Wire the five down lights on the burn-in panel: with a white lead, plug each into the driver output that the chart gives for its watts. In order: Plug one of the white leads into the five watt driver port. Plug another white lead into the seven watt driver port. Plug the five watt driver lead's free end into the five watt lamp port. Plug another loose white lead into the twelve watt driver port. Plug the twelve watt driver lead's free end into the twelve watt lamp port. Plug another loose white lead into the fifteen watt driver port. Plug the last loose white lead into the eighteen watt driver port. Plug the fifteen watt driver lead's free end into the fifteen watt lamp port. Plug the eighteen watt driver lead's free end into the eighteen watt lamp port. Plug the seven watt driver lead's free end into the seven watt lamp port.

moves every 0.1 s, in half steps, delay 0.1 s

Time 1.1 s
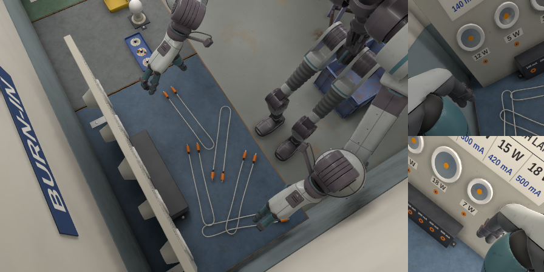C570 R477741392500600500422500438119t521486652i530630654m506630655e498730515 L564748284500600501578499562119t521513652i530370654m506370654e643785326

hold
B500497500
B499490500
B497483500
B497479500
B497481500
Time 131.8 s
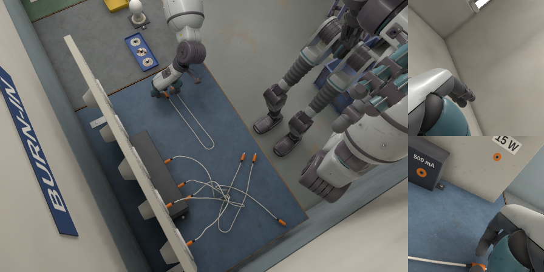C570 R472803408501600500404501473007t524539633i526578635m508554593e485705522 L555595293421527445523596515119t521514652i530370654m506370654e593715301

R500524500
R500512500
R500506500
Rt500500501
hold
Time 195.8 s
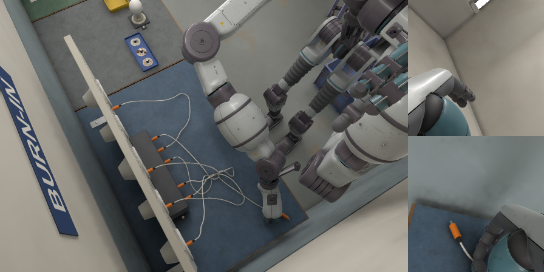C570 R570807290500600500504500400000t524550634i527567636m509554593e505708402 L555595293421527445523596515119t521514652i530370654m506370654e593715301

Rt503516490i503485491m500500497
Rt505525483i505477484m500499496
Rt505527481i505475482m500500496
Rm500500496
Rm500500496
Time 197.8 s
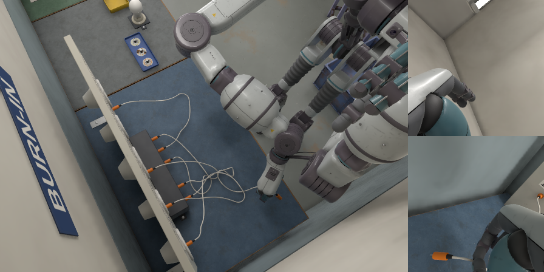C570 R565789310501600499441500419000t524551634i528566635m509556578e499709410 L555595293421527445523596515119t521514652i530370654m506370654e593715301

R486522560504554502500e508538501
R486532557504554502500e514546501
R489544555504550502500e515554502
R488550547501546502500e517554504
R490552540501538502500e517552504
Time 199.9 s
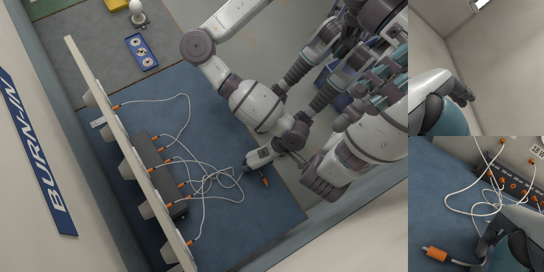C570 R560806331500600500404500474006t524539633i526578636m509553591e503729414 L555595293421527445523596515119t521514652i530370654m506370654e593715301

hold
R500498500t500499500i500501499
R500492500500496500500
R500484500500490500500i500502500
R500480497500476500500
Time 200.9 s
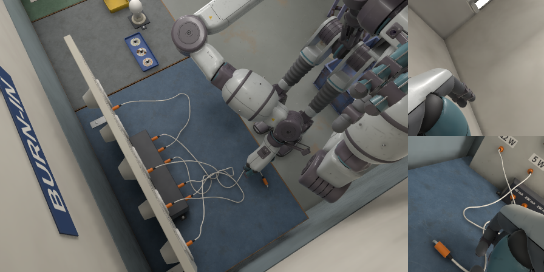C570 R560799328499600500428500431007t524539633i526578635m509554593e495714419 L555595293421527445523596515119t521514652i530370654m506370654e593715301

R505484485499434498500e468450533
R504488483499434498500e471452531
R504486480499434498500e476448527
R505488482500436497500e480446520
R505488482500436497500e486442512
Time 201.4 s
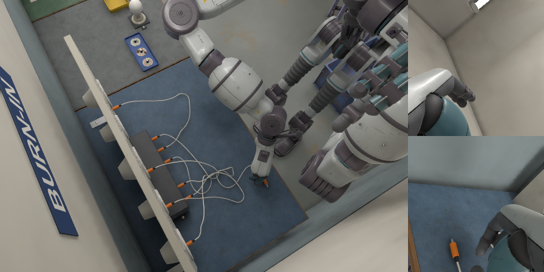C570 R562796324499600501484500401007t524539633i526578635m509554593e488700424 L555595293421527445523596515119t521514652i530370654m506370654e593715301

R505490482499434496500e493434501
R508492482500434497500e502420485
R508492482500436497500e517406464
R508492482500442497500e532392448
R508494485500448497500e554374429
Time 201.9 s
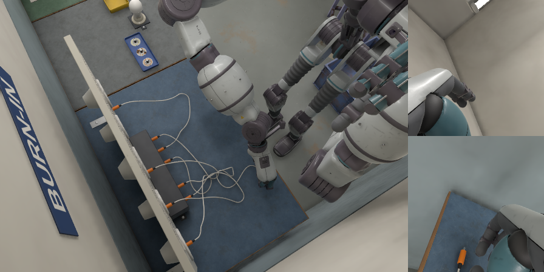C570 R564794320500600500535501406007t524539633i526578635m509554593e491678418 L554595293421528445523596515119t521514652i530370654m506370654e593715301

R508494488500458497500e575368416
R505496490500472497500e577388424
R501498492500484500500e566420442
R495496488498490501500e525474480
R498500494498490501500e476532518
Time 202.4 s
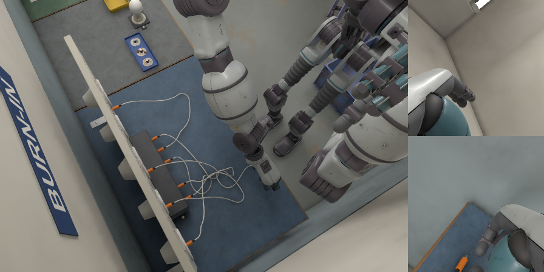C570 R564793317500600499557500418007t524539633i526578635m509554593e505656403 L555595293421527445523596515119t521514652i530370654m506370654e593715301

R498502501502488499500
R501498502502486499500
R502496499500486500500
R503498497500486500500
R503500497500488500500
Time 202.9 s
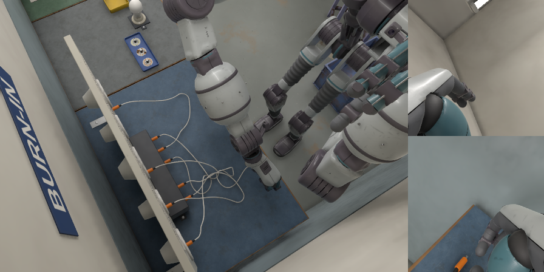C570 R565793317500600500566500425007t524539633i526578635m509554593e495672412 L555595293421528445523596515119t521514652i530370654m506370654e593715301

R502500496500484500500
R503498492500468500500
R505496488499452498500
R505496488499442498500
R508496485500436500500
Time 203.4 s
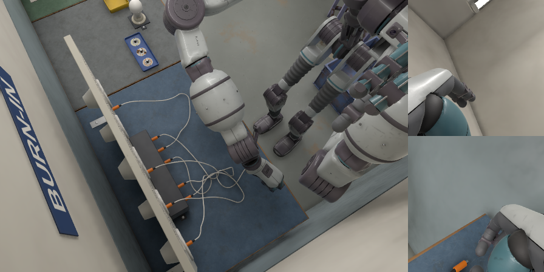C570 R566792315500600500587499451007t524539633i526578635m509554593e492695416 L554595293421528445523596515119t521514652i530370654m506370654e593715301

R511500485500434500500
R512502484500434500500e542542448
R509504486501438502500e545522442
R508504488501444502500e548514442
R506508492500454503500e543512452
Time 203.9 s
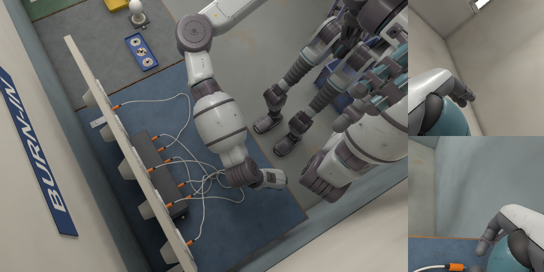C570 R568792311502600500600498510007t524539633i526578635m509554593e502706404 L555595293421527445523596515119t521514652i530370654m506370654e593715300

R505508493500462503500e535506461
R503512497500474503500e526506472
R502512499501486502500e517504483
R499508498501494502500
hold
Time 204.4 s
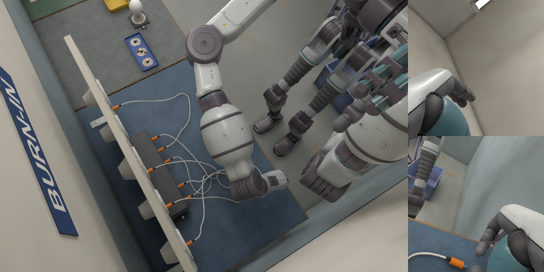C570 R569795310501600500596499526007t524539633i526578635m509554593e508708398 L555595293421527445523596515119t521514652i530370654m506370654e593715301

hold
hold
hold
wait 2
R502500499
hold
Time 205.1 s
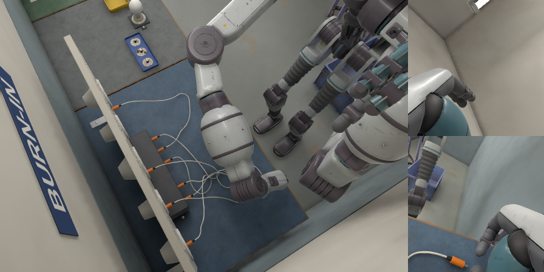C570 R569795310501600500596499526007t524539633i526578635m509554593e508708398 L555595293421527445523596515119t521514652i530370654m506370654e593715301

hold
hold
R499502508
R497506518500502500500
R494516529500506500500
R495524536500510500500
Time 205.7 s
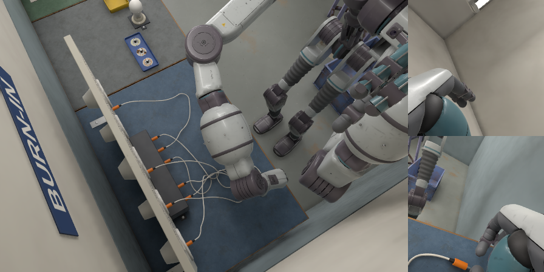C570 R568797315500600500597500524007t524539633i526578635m509554593e506709401 L555595293421527445523596515119t521514652i530370654m506370654e593715301

R493532535500510500500
R495538525500508500500e484514524
R499540514e495514510
R500536506500502500500
R500524500
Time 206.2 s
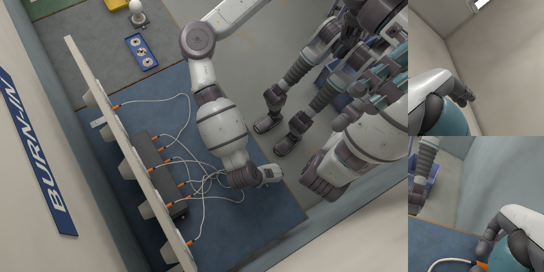C570 R568806319500600500598500519007t524539633i526578635m509554593e503713406 L555595293421527445523596515119t521514652i530370654m506370654e593715301

R498514501
R498506501
hold
hold
Rt500502500i500499501
Rt500505500i500496501
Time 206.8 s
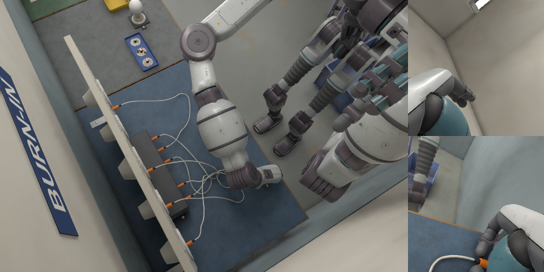C570 R568807319500600500598500518006t524540633i526578634m509554593e503714406 L555595293421527445523596515119t521514652i530370654m506370654e593715301

hold
Rt500504500i500496501
Rt500503500i500496500
Ri500496500
Rt500503500i500496500
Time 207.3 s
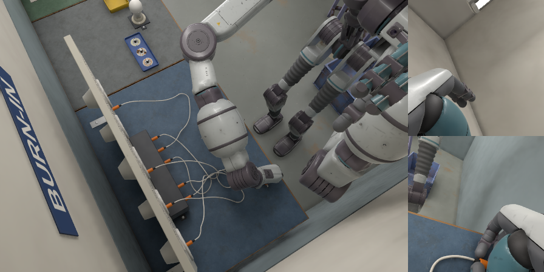C570 R568807319500600500598500519000t524545633i527574635m509554593e503714406 L555595293421527445523596515119t521514652i530370654m506370654e593715301

Rt500498500i500496501
Rt501508496i501492497m500500498
Rt503518490i503484491m500500496
Rt504525484i504480485
Rt504523486i504479486m500500496
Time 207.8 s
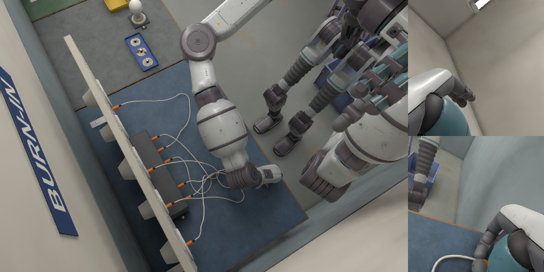C570 R568807319500600500598500519000t524550630i528569633m509554589e503714406 L555595293421527445523596515119t521514652i530370654m506370654e592715301

Rt504519490i504481489m500500496
Rt503517491i503483490m500500496
Rt503515492i502484491m500500496
R499502498t503513494i503486493m500500496
R497492500500502500500t502511495i502489494m500501498
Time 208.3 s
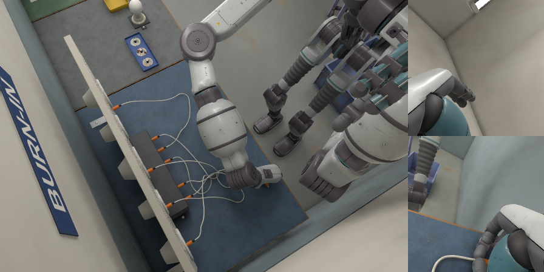C570 R568807319500600500598500519000t524550631i527568634m509554582e503714406 L555595293421527445523596515119t521514652i530370654m506370654e593715301

R490480504500506500500t502508496i502491496
R474464510501514502500t502506497i502493497m500500502
R456452517501522502500t501504499i500495498e460462543
R434446528503530500500t500501500i499498499m500499502e447454564
R417444535503536497500t501502500m500500502e442454580
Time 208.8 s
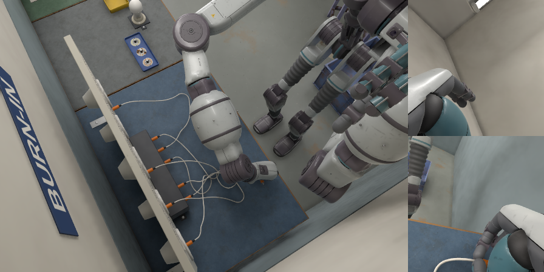C570 R559797323499600501600501503000t524550632i527569635m509554584e495707415 L555595293421527445523596515119t521514652i530370654m506370654e593715301

R409448539503538497500t501502499m500500503e443460590
R405452540502538499500e447464591
R404458542504538499500m500500502e454466590
R401462541504538499500m500500502e461468590
R399464540503536500500e467470590
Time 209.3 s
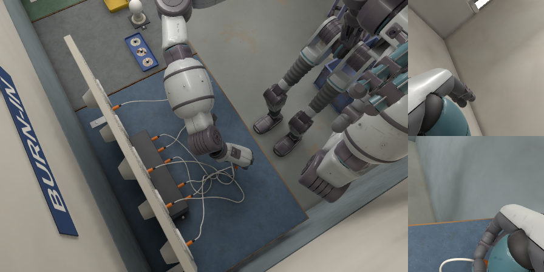C570 R531784335501600504594500465000t524550632i527569635m509554588e482696439 L555595293421527445523596515119t521514652i530370654m506370654e593715301

R399468543502536499500e471472589
R399470543503538497500e476474588
R396470543503538497500e480476584
R398474541503536497500e486480581
R396476543502536499500m500500499e489480576
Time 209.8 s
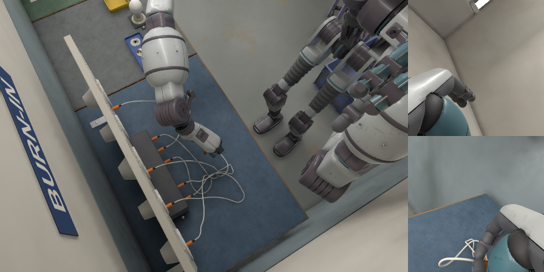C570 R505776346505600505577500436000t524550632i527569635m509554588e476690462 L555595293421527445523596515119t521514652i530370654m506370654e593715301

R398478541503538500500e492480573
R398484541503540497500e494486566
R397486540503538497500e497486561
R395490538502538499500e499488557
R403494532502538499500e501492550
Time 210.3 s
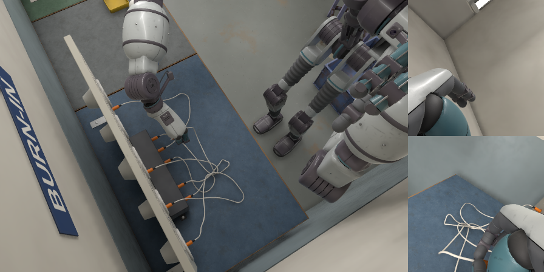C570 R478773356508600505550500413000t524550632i527569635m509554588e475686479 L555595293421527445523596515119t521514652i530370654m506370654e593715301

R412500527502534499500e501496534
R427502516502528499500e501496523
R441506509500522500500e499500508
R460506500500514500500i501497499
R476506497t501503499
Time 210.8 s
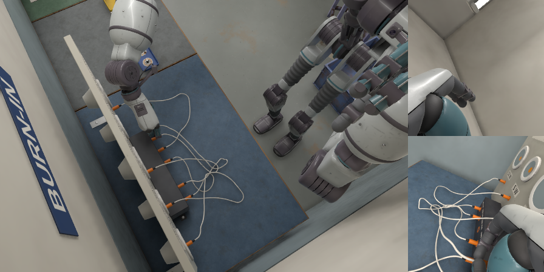C570 R462774359511599503531500405000t524549632i528569635m509554588e475686484 L555595293421527445523596515119t521514652i530370654m506370654e593715301

R489506496i501496498m500500499
Rt501504498m500500498
Rt501505498i501495497
Ri501494497m500500498
R500500500500500503500t501506497
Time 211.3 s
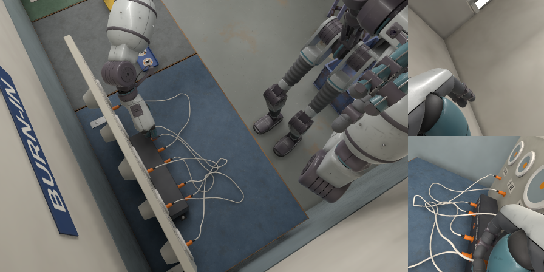C570 R461774359510599503531500405000t524550633i528569635m509554585e475687483 L555595293421527445523596515119t521514652i530370654m506370654e593715301

R497500497500500506500i501493497m500500498
R493500492497500508500t501507497i501493496
R487500488495500515500
R480502486493500522500t501508496i501492495m500501498
R480500483493500525500
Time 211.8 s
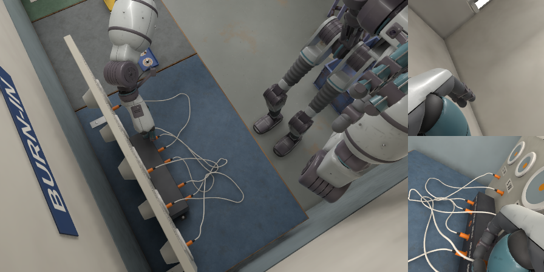C570 R457775356497600499531500405000t524550633i527568635m509555583e475685483 L555595293421527445523596515119t521514652i530370654m506370654e593715301

R480502483491500526500t502510495i502490495e500478497
R480502483491500524500m500500499
R483504486495500518500t502511495i502489494m500500499
R484506490498500510500t502511494
R486506493t502512494i502488493m500500498
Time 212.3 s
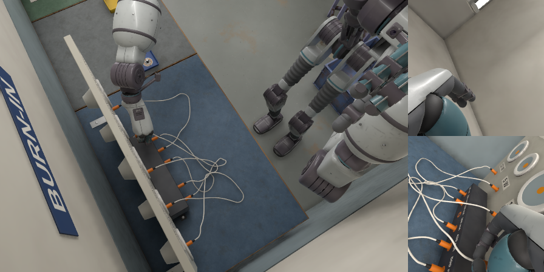C570 R452775352482598495531501405000t524550633i527568636m509555581e475682482 L555595293421527445523596515119t521514652i530370654m506370654e593715301

hold
R500500500498500501500
R500498500
hold
hold
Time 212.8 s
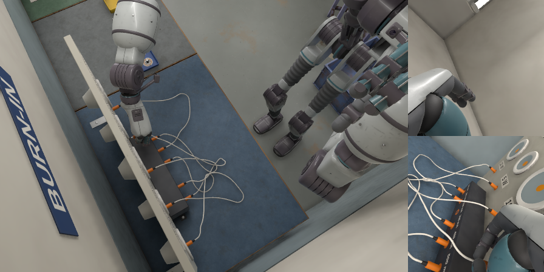C570 R451776352481598494531500405000t524550633i527568636m509555580e475683482 L555595293421527445523596515119t521514652i530370654m506370654e593715301

R495504497
R490508495500500497500
R490510495
R492508497
R493506495
